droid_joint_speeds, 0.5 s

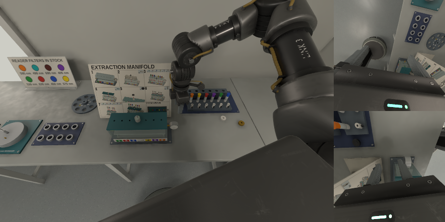R joints 112 29 -123 116 -62 8 91, 476 -226 145, 0 1 -100, -99 15 0, 46. L joints 156 49 -139 112 -83 38 -155, 420 419 381, 0 0 -100, 92 -39 0, 110. Torso joints 779. Base. Head -21 52. Camera 120 -28 628, 57 -22 -79, -36 -93 0

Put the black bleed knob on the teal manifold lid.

[-0.27, 0.04, -0.07, -0.87, 0.02, 0.16, -1.01, 0.58, 0.00, 0.00, 0.00, 0.00, 0.00, 0.00, 0.00, 0.00, 0.000, 0.000, 0.000, 0.000, 0.00, 0.00]
